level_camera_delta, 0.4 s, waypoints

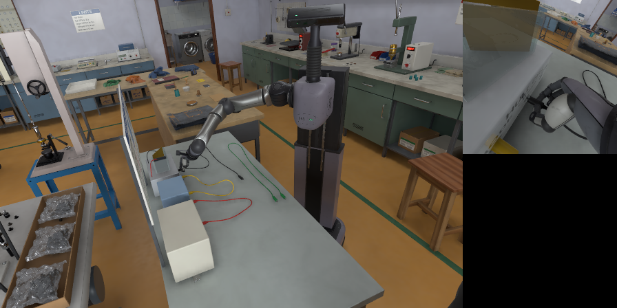R -335 750 1201, -42 88 -24, -36 8 93, 1, tips 13 29 90, 15 47 92, 6 38 53, -9 36 47. Base. Camera 1606, -5 49 87, 100 10 0

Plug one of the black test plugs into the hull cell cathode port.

R489500493500500500499t505522486i505479483m500500500r500500500 B500500500
